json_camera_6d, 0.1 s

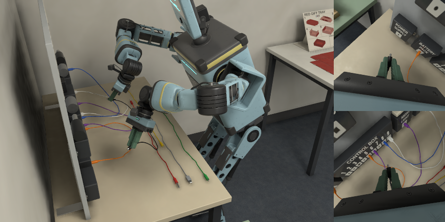R -271 -65 1626, -54 65 53, 18 -52 84, 11. L -139 133 1320, -36 93 8, -74 -34 58, 11. Base. Camera 1007, -3 -85 -53
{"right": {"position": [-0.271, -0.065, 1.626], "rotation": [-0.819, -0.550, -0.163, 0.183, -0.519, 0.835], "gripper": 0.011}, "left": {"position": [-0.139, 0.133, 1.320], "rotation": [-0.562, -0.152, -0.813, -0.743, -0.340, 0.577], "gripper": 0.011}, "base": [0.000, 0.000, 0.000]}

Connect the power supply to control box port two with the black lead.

{"right": {"position": [-0.278, -0.021, 1.576], "rotation": [-0.831, -0.461, -0.310, -0.030, -0.520, 0.853], "gripper": 0.000}, "left": {"position": [-0.159, 0.156, 1.299], "rotation": [-0.669, -0.211, -0.713, -0.600, -0.411, 0.686], "gripper": 0.000}, "base": [0.000, 0.000, 0.000]}
